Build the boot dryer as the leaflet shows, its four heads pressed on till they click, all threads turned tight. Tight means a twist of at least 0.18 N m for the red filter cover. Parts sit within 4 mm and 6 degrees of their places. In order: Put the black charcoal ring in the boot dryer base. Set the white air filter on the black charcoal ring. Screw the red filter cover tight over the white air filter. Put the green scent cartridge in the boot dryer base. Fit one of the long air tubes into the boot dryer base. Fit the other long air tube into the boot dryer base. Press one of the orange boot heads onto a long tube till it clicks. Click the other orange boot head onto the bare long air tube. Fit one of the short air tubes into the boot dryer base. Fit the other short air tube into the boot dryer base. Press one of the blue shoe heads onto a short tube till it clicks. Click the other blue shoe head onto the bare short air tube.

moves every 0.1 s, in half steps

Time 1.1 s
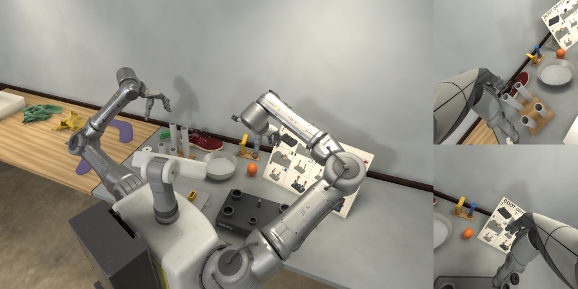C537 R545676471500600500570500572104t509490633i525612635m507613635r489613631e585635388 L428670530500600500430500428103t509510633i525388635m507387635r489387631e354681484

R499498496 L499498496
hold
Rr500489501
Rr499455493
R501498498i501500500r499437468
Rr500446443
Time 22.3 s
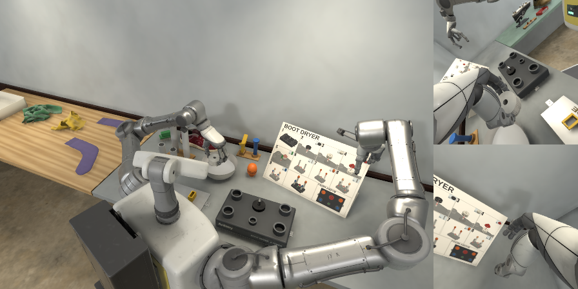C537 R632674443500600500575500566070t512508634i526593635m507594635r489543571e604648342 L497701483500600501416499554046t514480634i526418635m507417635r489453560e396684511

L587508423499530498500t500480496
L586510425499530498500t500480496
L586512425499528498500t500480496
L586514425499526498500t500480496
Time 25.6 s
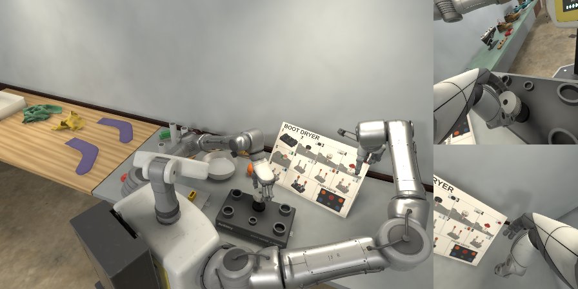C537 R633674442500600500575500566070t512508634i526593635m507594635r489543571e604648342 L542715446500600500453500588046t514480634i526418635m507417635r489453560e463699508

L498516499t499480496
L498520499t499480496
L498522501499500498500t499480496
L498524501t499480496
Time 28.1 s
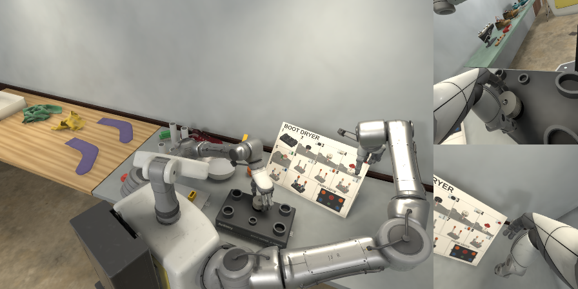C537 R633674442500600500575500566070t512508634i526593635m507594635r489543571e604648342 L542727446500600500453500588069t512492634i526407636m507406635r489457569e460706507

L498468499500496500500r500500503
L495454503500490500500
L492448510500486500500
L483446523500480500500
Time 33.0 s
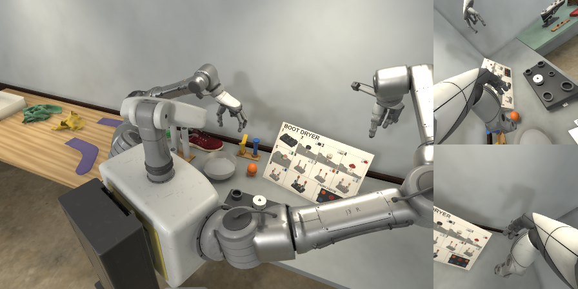C537 R632632442500600500575500566070t512508634i526593635m507594635r489543571e604606342 L512662493500600500406500533069t512492634i526407636m507406635r489457571e410648515

R498458499e500462508 L497458497e504464501
R498460499e502464506 L498460499e504464501
R498466499e501466504 L498466499e502466499
R497476497e503472503 L499476498e502474499
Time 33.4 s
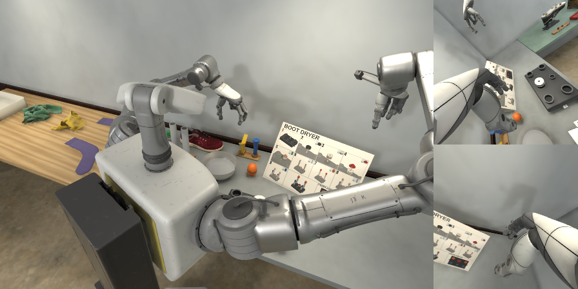C537 R632624443500600500575500566070t512508634i526593635m507594635r489543571e604598342 L512654493500600500406500533069t512492634i526407636m507406635r489457571e410640515

R499488496e502484506 L499486498
R499494498e502500506
Re500504508
hold
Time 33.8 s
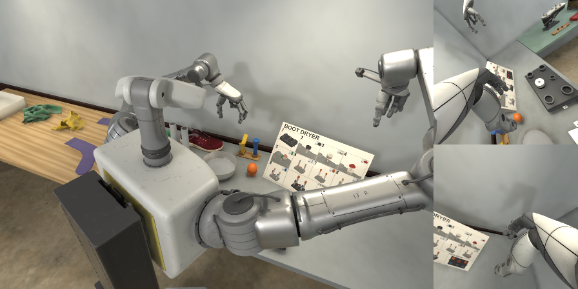C537 R632623442500600500575500566070t512508634i526593635m507594635r489543571e604596342 L512652493500600500406500533069t512492634i526407636m507406635r489457571e410638515

L498498499
hold
B496498500
B486493501
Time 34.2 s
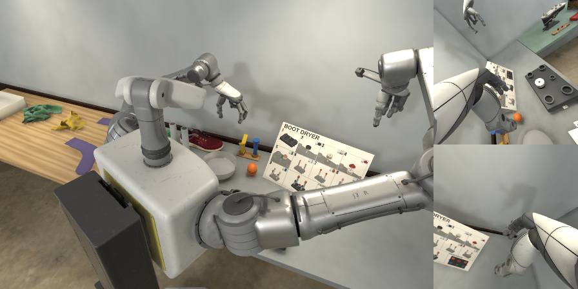C537 R632623442500600500575500566070t512508634i526593635m507594635r489543571e604596341 L512653493500600500406500533069t512492634i526407636m507406635r489457571e410638514

B472486502
B461480503
B453476504
B450475504
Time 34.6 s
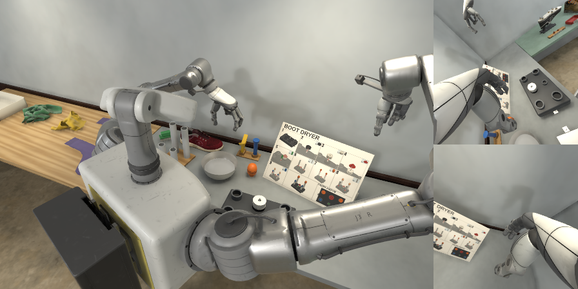C537 R626622426501600500575500566070t512508634i526593635m507594635r489543571e599595325 L505652476500600500405500532069t512492634i526407636m507406635r489457571e403638497

B452476503
B458479503
B468484503
B482491501
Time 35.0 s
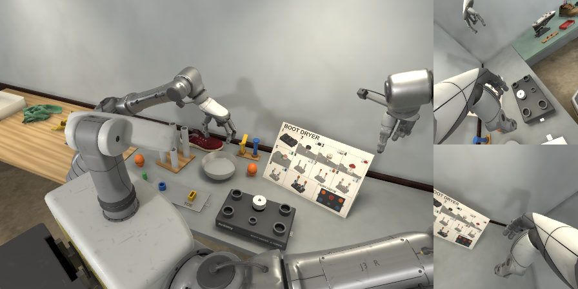C537 R619622408500600500574499567070t512508634i526593635m507594635r489543571e593596308 L498652456500600501405500531069t512492634i526407636m507406635r489457571e396638477

hold
hold
hold
hold
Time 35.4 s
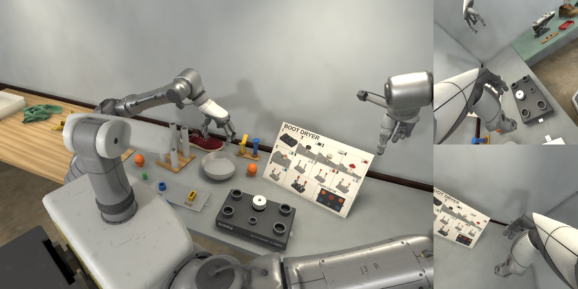C537 R620623408500600500574500567070t512508634i526593635m507594635r489543571e593596307 L498653457500600500405500531069t512492634i526407636m507406635r489457571e396638475

hold
hold
hold
hold
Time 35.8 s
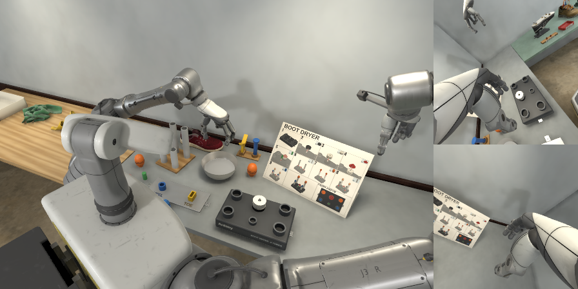C537 R619622407500600500574499567070t512508634i526593635m507594635r489543571e592596306 L498652455500600500405500531069t512492634i526407636m507406635r489457571e395638475

hold
hold
L482506502t500498500i500502500m500503500
L464518511t501494500i500506500m500506500
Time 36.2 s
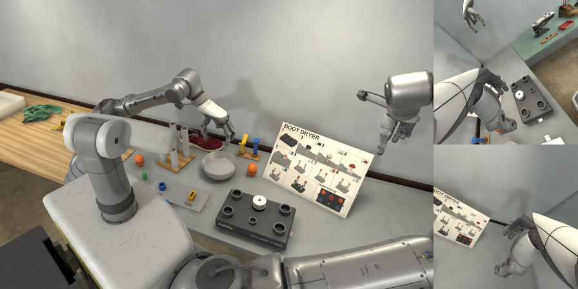C537 R619623407500600500574500567070t512508634i526593635m507594635r489543571e592596306 L497653456500600500405500531068t512492634i526407636m507407635r489457571e394638475

L447530519t501491500i500509500m500509500
L436538526t502489500i500511500m500511500
L425544531t500499500i500501500m500501500
L417550533t500492499i499504499m500504499r500500499
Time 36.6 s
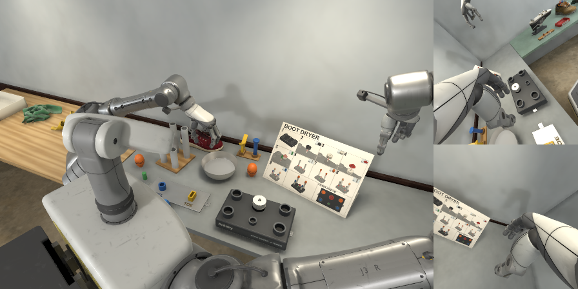C537 R619622407500600500574500567070t512508634i526593635m507594635r489543571e592596306 L484661462501600500405500531048t513482634i526417636m507417636r489457571e377639469

L414552534t500500499i500503500m500503500r500500501
L412550534t501496500i500505500r500500501
L412550534t500498500i500501500m500501500r500500501
L414552536t501489499i500504499m500504499r500500497
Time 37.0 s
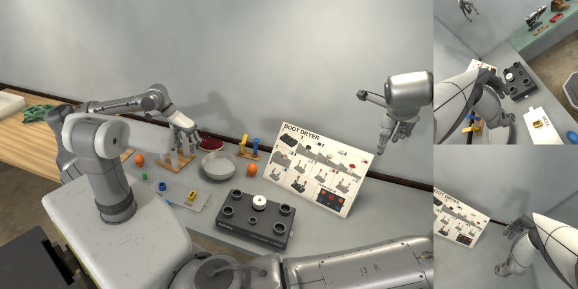C537 R619622407500600500574500567070t512508634i526593635m507594635r489543571e592596306 L465673470501600500405501531042t514479634i525420635m507420635r489457572e357635459

L414552536t500499500i500501500m500501500r500500499
L414552534t500498500i500502500m500503500
L414550534t499504501i500499501m500499501e460506463
L412550534m500499500r500500501
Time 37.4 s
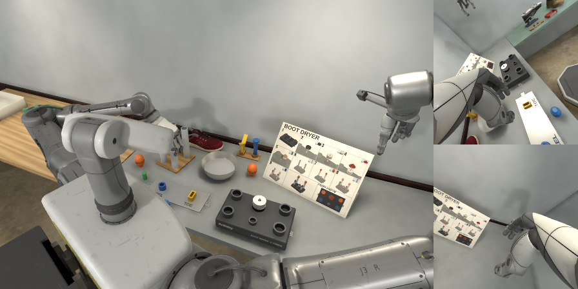C537 R619622407500600500574500567070t512508634i526593635m507594635r489543571e593596306 L446684478501600500405501531037t514476634i525422635m507422635r489457571e345632449

L412552534i500499500
L413552532
L414552534
L414552534
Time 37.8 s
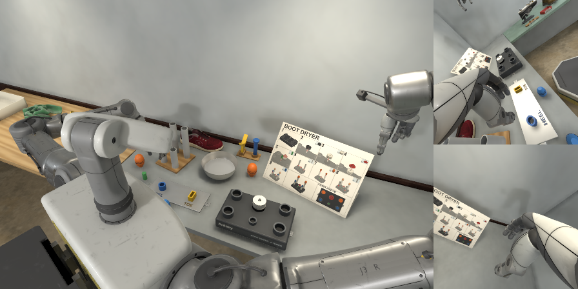C537 R619622407500600500574500567070t512508634i526593635m507594635r489543571e593596306 L427696486501600500405501531040t514477634i525421635m507421635r489457571e338639440

L414552534
L416552533
L416552533e495522489
L415554531
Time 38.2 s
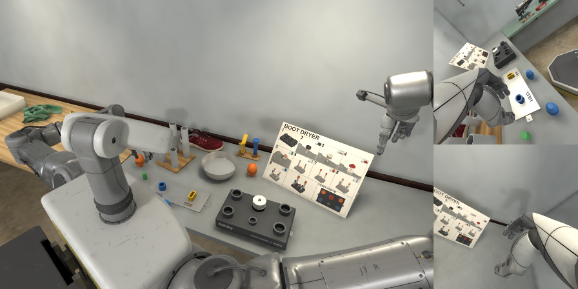C537 R619622407500600500574500567070t512508634i526593635m507594635r489543571e593596306 L408707494501600500405501531040t514477634i525421635m507421635r489457571e335645435

L417558531
L421560532
L427564530
L433568527
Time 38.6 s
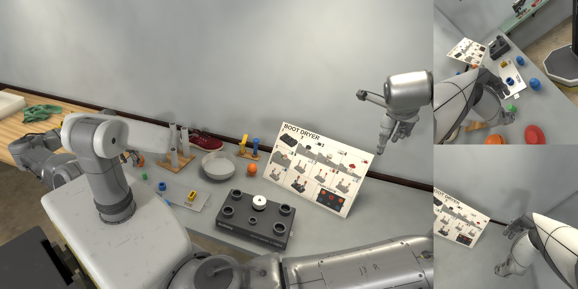C537 R619622407500600500574500567070t512508634i526593635m507594635r489543571e593596306 L390721502501600500405501531040t514477634i525421635m507421635r489457571e336652434

L446564522
L459556516
L469542510
L481530505
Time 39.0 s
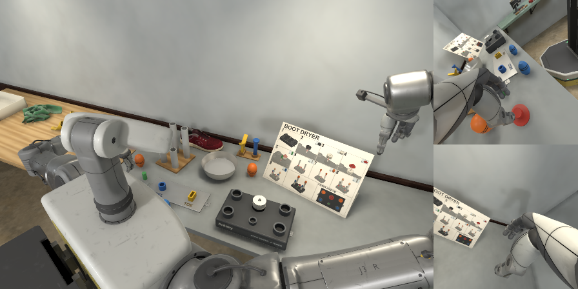C537 R619622407500600500574500567070t512508634i526593635m507594635r489543571e593596306 L380733506501600500405501531040t514477634i525421635m507421635r489457571e340659436

L490514502
hold
L501498498
hold
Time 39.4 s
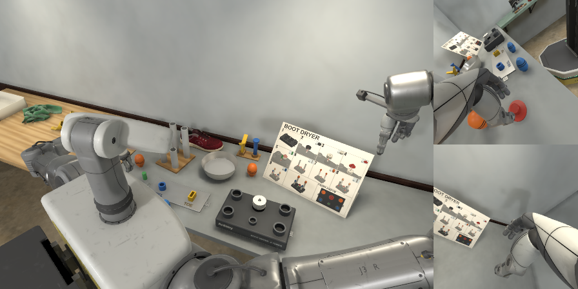C537 R619622407500600500574500567070t512508634i526593635m507594635r489543571e593596306 L378735507500600500405500531040t514477634i525421635m507421635r489457571e341661437

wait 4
L501496496
hold
hold
L501496498
hold
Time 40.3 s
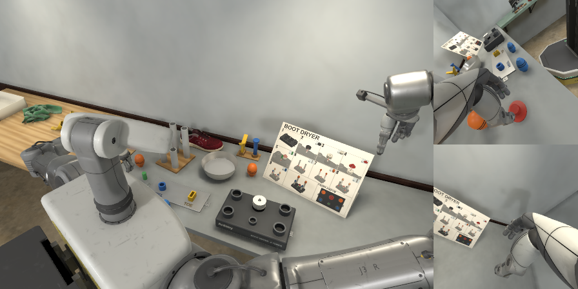C537 R619622407500600500574500567070t512508634i526593635m507594635r489543571e593596306 L379735507500600500405500531040t514477634i525421635m507421635r489457571e341661436

L500500498
L500514498
L502530500t500498500i500501500m500502500
L502536500t501495500i500505500m500505500
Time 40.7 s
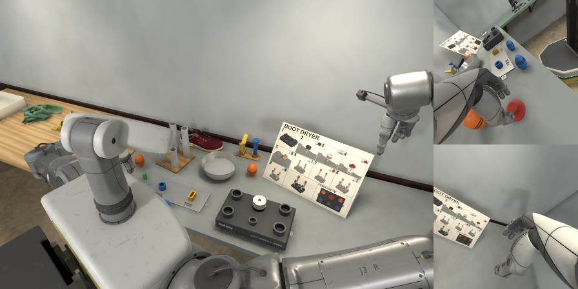C537 R619622407500600500574500567070t512508634i526593635m507594635r489543571e593596306 L379740507500600500405500531038t514477634i525422635m507422635r489457571e342663437

L500536500e517518510
L500530498t500498500i500501500m500501500
L500520498t501490498i500504499m500504499r500500498
Lt500498500i500501500m500501500r499500500
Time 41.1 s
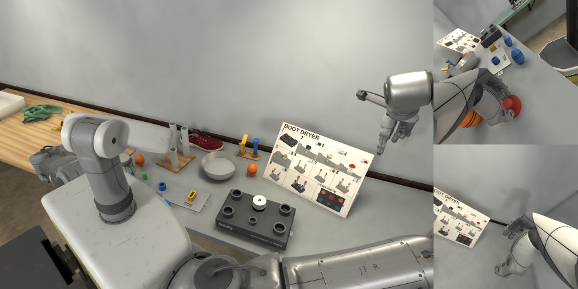C537 R619622407500600500574500567070t512508634i526593635m507594635r489543571e593596306 L379746507500600500405500531026t515469633i526426635m507426635r489457570e345666438

L499500496t500491498i499505499m500505499r500500498
Lt499503501i500499501m500500501r500500501
Lt500499501i500502501m500503501
Lt499504501i501503501m500499501
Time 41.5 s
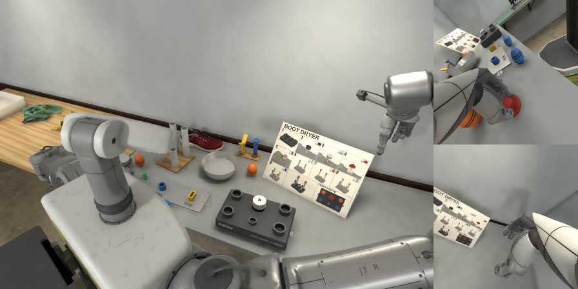C537 R619622407500600500574500567070t512508634i526593635m507594635r489543571e593596306 L379746507500600500405500531024t515469634i525428636m507428636r489457571e345667438

Li500506500m500499500
Lt500498499i500502499m500502499
Lt501487497i499505498m500508498r500500499
Lt502478494i499508497m499512496r500500497
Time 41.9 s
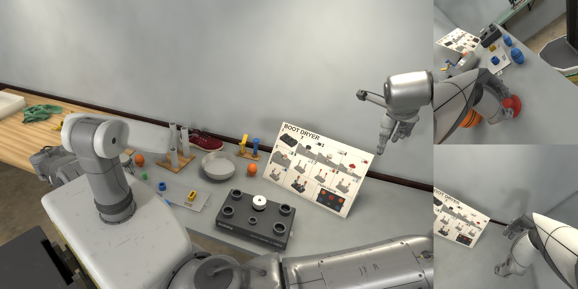C537 R619622407500600500574500567070t512508634i526593635m507594635r489543571e593596306 L379746507500600500405500531021t516468634i525431635m507430635r489457571e345667438

Lt501482495m499509497
Lt501484495r500500497
Lt501484495i498509497r500500497
Lt501484495r500500497
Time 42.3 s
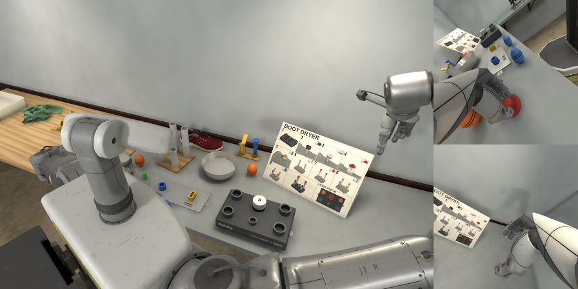C537 R619622407500600500574500567070t512508634i526593635m507594635r489543571e593596306 L379746507500600500405500531019t516467634i525432635m506431635r489457567e345667438

Lt501484495r500500497
Lt501484496r500499497
Lt500484496r500499497
Lt500484496r500499497
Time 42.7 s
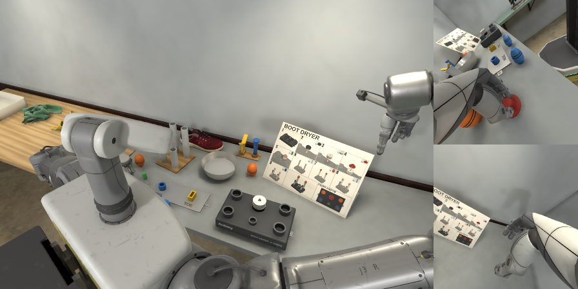C537 R619622407500600500574500567070t512508634i526593635m507594635r489543571e593596306 L379746507500600500405500531019t516467634i525432635m506431635r489456563e345667438

L501494498t500484495i499508498r500499498
L501478498500498500500t500484495r500499498
L503458497500496500500t500484495r500499499
L513440493500492500500t500484495r500498499
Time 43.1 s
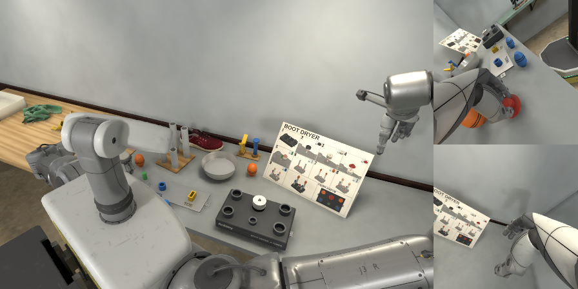C537 R619622407500600500574500567070t512508634i526593635m507594635r489543571e593596306 L380740507500600500404500529019t516467634i525432635m506431635r489454561e343664437

L526430487500490500500t500484495
L543426481500488500500t500483494i499509497m500509496
L558428475500486498500t500480493i499510497m500510496e474458488
L573432470500486498500t500478492i499511496m500511495e479460491
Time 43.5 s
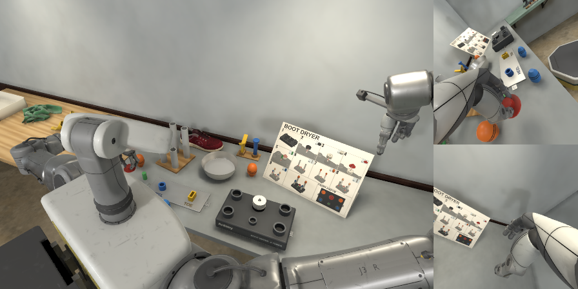C537 R619622407500600500574500567070t512508634i526593635m507594635r489543571e593596306 L390725503500600500402499520019t516467634i526432635m507431635r489453560e336655433

L584438467500484498500t500476491i498512496m500512495e484462496
L590446465500484498500t500477492
L594454464500484498500t500477491
L596458464500484498500t500477491
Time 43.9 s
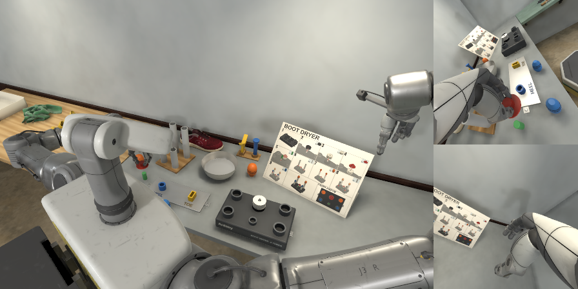C537 R619622407500600500574500567070t512508634i526593635m507594635r489543571e592596306 L410714496499600500400499508019t516467634i525432635m507431635r489453560e333647433

L598462463500484498500t500477491
L600466465501482498500t500477492
L602470464501482498500t500477492
L602472464501482498500t500477492
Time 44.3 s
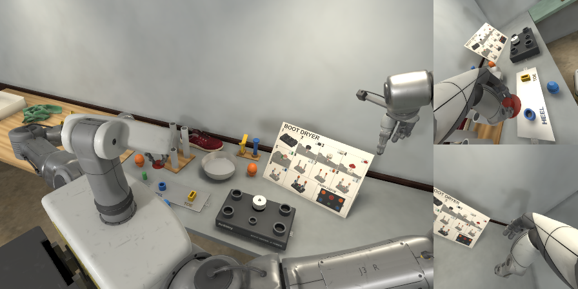C537 R619622407500600500574500567070t512508634i526593635m507594635r489543571e592596306 L432708489499600500400499495019t516467634i525432635m507431635r489453560e336642438

L603476466501482498500t500477492i498511496
L605480468500482498500t500477492
L606484470500482498500t499477492
L606488470501482498500t499477492
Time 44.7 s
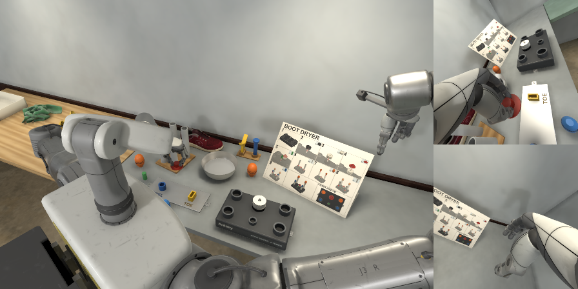C537 R619622407500600500574500567070t512508634i526593635m507594635r489543571e592596306 L455704482499600499402499481019t516467634i525432635m507431635r489453560e346648447

L605492468501480498500t499477492i499511497e581594538
L605496466502480500500t499477492e593598535
L606500463502480500500t499477492
L606502461501480498500t499477492
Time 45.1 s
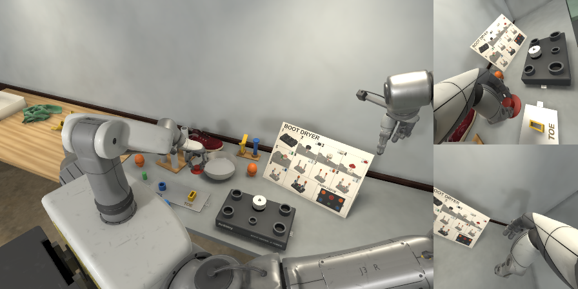C537 R619622407500600500574500567070t512508634i526593635m507594635r489543571e592596306 L478704475499600500406499466019t516467634i526432635m507431635r489453560e365668455

L601502459501480498500t499477492
L598504455500480500500t499477492
L600504455500480500500t499477492
L600504453501478498500t499477492
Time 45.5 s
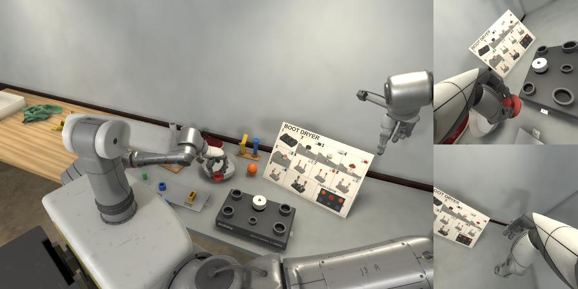C537 R619622407500600500574500567070t512508634i526593635m507594635r489543571e592596306 L500705465500600500412499452019t516467634i526432635m507431635r489453560e391682458

L597506451501478498500t499477492
L597508451500478500500t499477492
L597508451500478500500t499477492
L595510452502480500500t499477492
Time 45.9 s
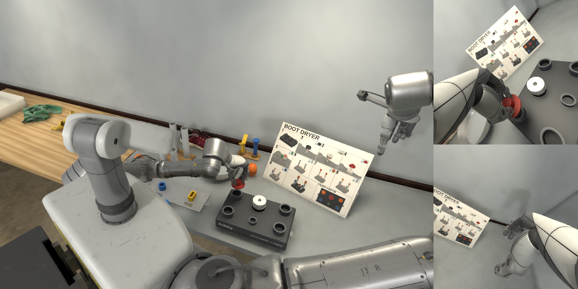C537 R619622407500600500574500567070t512508634i526593635m507594635r489543571e592596306 L522707455500600499422499437019t516467634i526432635m507431635r489453560e418691455

L592514455502480500500t499477492
L581516459502482500500t499477492
L566516465501484498500t499477492
L546518476500488498500t499477492
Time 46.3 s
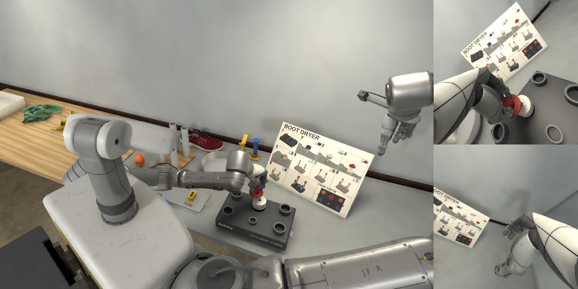C537 R619622407500600500574500567070t512508634i526593635m507594635r489543571e592596306 L539711447500600500431500428019t516467634i526432635m507431635r489453560e440694447

L528516487500492498500t499477492
L511508495t498480494i498509497m499510496
L501502498t497485496i498507498m499508497
Lt497484496
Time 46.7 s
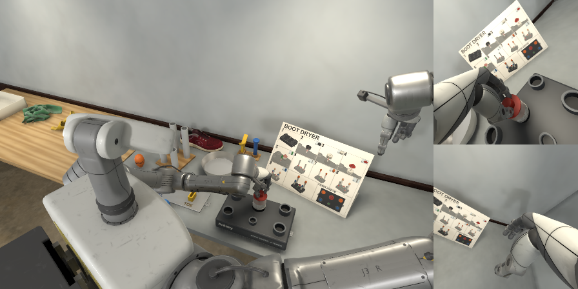C537 R619622407500600500574500567070t512508634i526593635m507594635r489543571e592596306 L542713446500600500433500426019t516467634i526432635m507431635r489453560e444695444

Lt497484495
Lt497484495
Lt497484495
Lt497484495
Lt497484495
L496498501t497484495
L494498501t497484495
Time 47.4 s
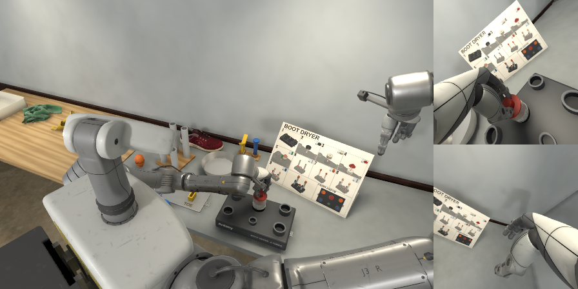C537 R619622407500600500574500567070t512508634i526593635m507594635r489543571e592596306 L542713446500600500433500426019t516467634i525432635m506431635r489453560e443695444

L494498501t497484495
Lt497484495
Lt497484495
Lt496484495
L498500499t496484495
L498504500t496484495
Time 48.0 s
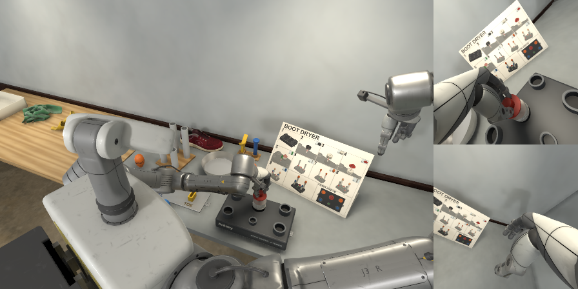C537 R619622407500600500574500567070t512508634i526593635m507594635r489543571e592596306 L542713446500600500433500426019t516467634i525432635m506431635r489453560e443695445

L498508500500500498500t496484495
L498508500t496484495
L498508500t496484495
L498508499t496484495e499498502
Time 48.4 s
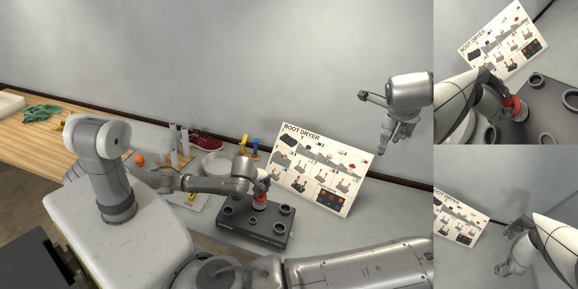C537 R619622407500600500574500567070t512508634i526593635m507594635r489543571e592596306 L542716446501600500433500426019t516467634i525432635m506431635r489453560e442696444

L496508499t496484495
L496508501t496484495
L496510501t496484495
L498510499t495484495
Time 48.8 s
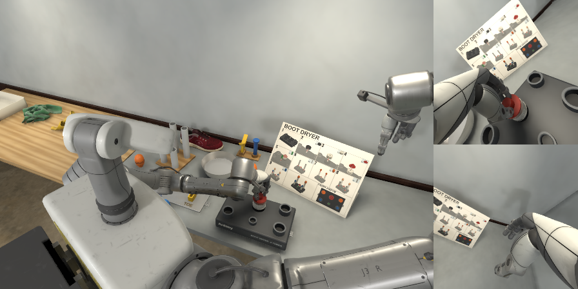C537 R619622407500600500574500567070t512508634i526593635m507594635r489543571e592596306 L542718446501600500433500426019t516467634i525432635m506431635r489453560e441696444

L498510499t495484495
L498508500t495484495
L496506501t495483494
L496498501t496480493i499509497m500509496
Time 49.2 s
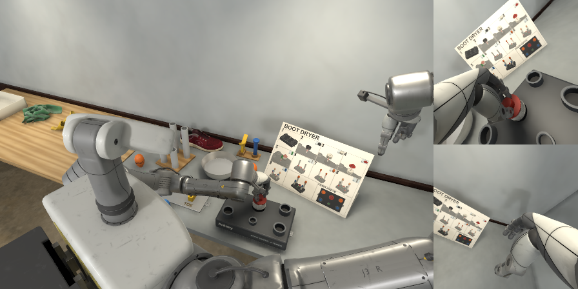C537 R619622407500600500574500567070t512508634i526593635m507594635r489543571e592596306 L542719446501600500433501426019t516467634i525432635m506431635r489453560e441697444

Lt496479493m500510496
Lt496479493i498510497
Lt496479493
Lt496479493
Lt495479493
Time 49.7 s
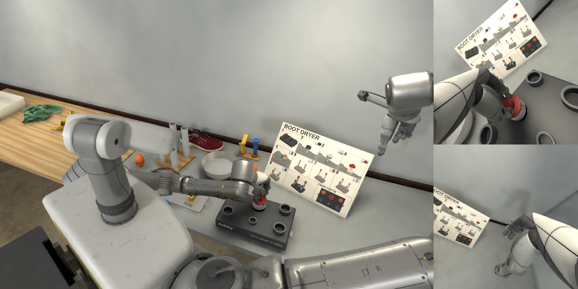C537 R619622407500600500574500567070t512508634i526593635m507594635r489543571e592596306 L542719446501600500433501426019t516467634i525432635m507431635r489453560e441697443

L496498501500506500500t496477491i498511496m500511495
L496498501500526500500t496477491
L496498501500550500500t496477491
L494500501500580500500t496477492
